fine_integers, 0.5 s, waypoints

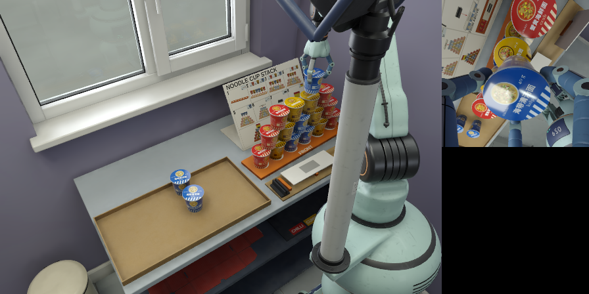R 493 -269 345, 0 0 -100, -100 1 0, 69, tips 0 -41 146, 38 22 146, -37 21 146. Base. Camera -333 659 1014, 65 -39 -65, -55 -84 -4
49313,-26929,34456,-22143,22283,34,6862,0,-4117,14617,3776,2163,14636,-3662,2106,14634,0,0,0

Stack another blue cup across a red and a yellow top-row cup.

50797,-32058,34658,-21434,23033,-80,5429,0,-3250,14476,2415,1473,14374,-2374,1446,14343,6,34,0
